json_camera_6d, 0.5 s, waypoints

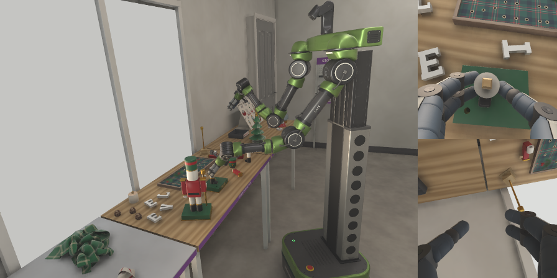R 181 -247 2039, -45 74 50, -53 23 -81, 48, tips 0 -33 145, 12 31 146, -12 32 146. L 21 203 1551, -47 74 48, 44 -28 86, 22, tips 0 20 145, 12 -19 147, -12 -19 147. Base. Camera 1597, -9 -95 -30
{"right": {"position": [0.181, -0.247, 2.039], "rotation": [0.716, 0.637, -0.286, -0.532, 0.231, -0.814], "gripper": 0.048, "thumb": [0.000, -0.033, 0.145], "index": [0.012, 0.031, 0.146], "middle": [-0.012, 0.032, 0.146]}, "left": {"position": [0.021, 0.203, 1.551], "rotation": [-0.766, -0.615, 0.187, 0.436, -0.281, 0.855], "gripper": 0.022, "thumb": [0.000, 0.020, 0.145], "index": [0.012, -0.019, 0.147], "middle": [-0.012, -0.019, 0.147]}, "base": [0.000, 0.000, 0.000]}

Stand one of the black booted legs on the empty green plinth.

{"right": {"position": [0.181, -0.247, 2.039], "rotation": [0.716, 0.637, -0.286, -0.532, 0.232, -0.814], "gripper": 0.048, "thumb": [0.000, -0.033, 0.145], "index": [0.012, 0.032, 0.147], "middle": [-0.012, 0.032, 0.147]}, "left": {"position": [0.022, 0.205, 1.552], "rotation": [-0.767, -0.614, 0.188, 0.436, -0.282, 0.855], "gripper": 0.037, "thumb": [0.000, 0.030, 0.145], "index": [0.012, -0.029, 0.147], "middle": [-0.012, -0.029, 0.147]}, "base": [0.000, 0.000, 0.000]}
